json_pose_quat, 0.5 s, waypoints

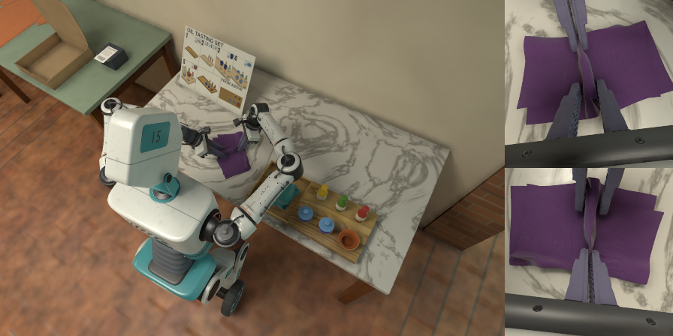R 482 -21 17, -25 30 -92, 76 65 1, 4. L 422 40 19, 36 -41 -84, -76 -65 -1, 25. Base. Camera -157 -509 1246, 40 28 -87, 47 -88 -6
{"right": {"position": [0.482, -0.021, 0.017], "rotation": [0.182, -0.410, -0.890, -0.088], "gripper": 0.004}, "left": {"position": [0.422, 0.040, 0.019], "rotation": [0.115, 0.871, -0.403, 0.257], "gripper": 0.025}, "base": [0.000, 0.000, 0.000]}

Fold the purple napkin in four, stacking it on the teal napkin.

{"right": {"position": [0.482, -0.022, 0.014], "rotation": [0.180, -0.416, -0.887, -0.087], "gripper": 0.005}, "left": {"position": [0.421, 0.038, 0.015], "gripper": 0.017}, "base": [-0.001, 0.000, 0.000]}
